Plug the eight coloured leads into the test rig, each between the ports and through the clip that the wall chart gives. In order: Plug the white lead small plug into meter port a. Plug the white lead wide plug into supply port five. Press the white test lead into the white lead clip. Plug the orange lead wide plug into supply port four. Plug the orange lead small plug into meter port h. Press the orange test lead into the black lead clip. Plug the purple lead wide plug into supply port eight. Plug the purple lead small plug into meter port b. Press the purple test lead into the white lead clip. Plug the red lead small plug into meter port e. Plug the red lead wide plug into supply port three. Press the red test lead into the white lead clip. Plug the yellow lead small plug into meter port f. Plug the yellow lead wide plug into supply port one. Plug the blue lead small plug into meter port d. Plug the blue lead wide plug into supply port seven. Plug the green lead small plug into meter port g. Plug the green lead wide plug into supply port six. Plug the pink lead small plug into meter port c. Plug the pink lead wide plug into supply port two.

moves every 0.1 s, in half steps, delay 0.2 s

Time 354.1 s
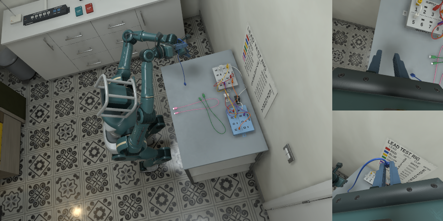C565 R479776461584532544555445437011e424804377 L477884519542590509520500402029e383843535

hold
hold
hold
hold
hold
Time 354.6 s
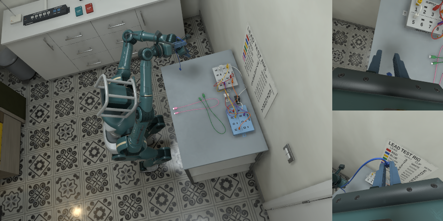C565 R478775462584532545555446436011e423804379 L477884519542590509520500402029e383843535

hold
hold
hold
hold
hold
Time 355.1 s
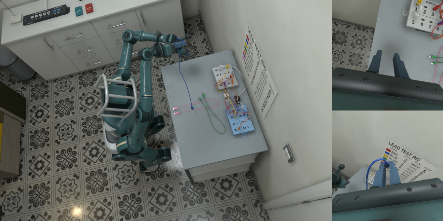C565 R478775462584532545555446436011e423804379 L477884519542590509520500402029e383843535

hold
hold
hold
hold
hold
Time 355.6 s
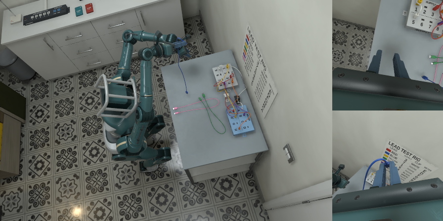C565 R478775462584532545555446436011e423804379 L477884519542590509520500402029e383843535

hold
hold
hold
hold
hold
